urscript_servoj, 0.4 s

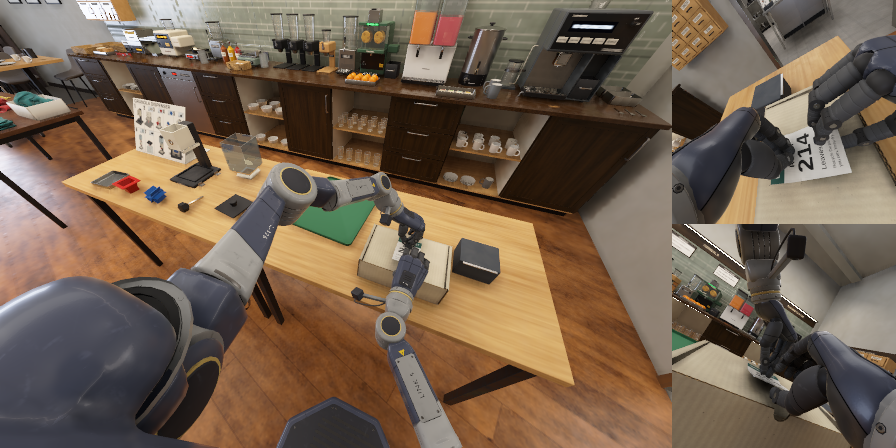R joints -48 7 10 81 -97 -43 101, 562 -7 121, 82 0 -57, 57 -11 82, 21, tips 15 25 124, 22 62 126, 4 61 125, -12 63 122, -28 64 109. L joints 4 85 -124 29 -16 54 105, 635 -6 108, -6 -11 -99, -25 96 -9, 0, tips 15 -43 123, 21 -51 126, 4 -48 124, -12 -51 122, -28 -53 109. Torso joints 616. Base. Camera 109 32 680, 65 27 -71, 39 -92 0
servoj([-0.8399, 0.1181, 0.1708, 1.4192, -1.6878, -0.7418, 1.7549]) # right
rq_move(198) # right
set_thumb([0.015, 0.025, 0.124]) # right
set_index([0.022, 0.062, 0.126]) # right
set_middle([0.004, 0.061, 0.125]) # right
set_ring([-0.012, 0.063, 0.122]) # right
set_little([-0.028, 0.064, 0.109]) # right
servoj([0.0701, 1.4756, -2.1682, 0.5078, -0.2765, 0.9474, 1.8294]) # left
rq_move(255) # left
set_thumb([0.015, -0.043, 0.123]) # left
set_index([0.021, -0.051, 0.126]) # left
set_middle([0.004, -0.048, 0.124]) # left
set_ring([-0.012, -0.051, 0.122]) # left
set_little([-0.028, -0.053, 0.109]) # left
set_torso([0.616])
set_base([0.000, 0.000, 0.0000])

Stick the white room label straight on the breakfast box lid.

servoj([-0.8407, -0.0133, 0.1677, 1.6031, -1.5881, -0.7259, 1.6559]) # right
rq_move(208) # right
set_thumb([0.015, 0.031, 0.124]) # right
set_index([0.021, 0.062, 0.126]) # right
set_middle([0.004, 0.063, 0.125]) # right
set_ring([-0.012, 0.064, 0.122]) # right
servoj([0.0925, 1.5001, -2.1722, 0.5669, -0.2809, 0.9248, 1.8444]) # left
rq_move(254) # left
set_thumb([0.017, -0.054, 0.119]) # left
set_index([0.020, -0.043, 0.123]) # left
set_middle([0.004, -0.047, 0.123]) # left
set_base([0.000, 0.000, 0.0001])
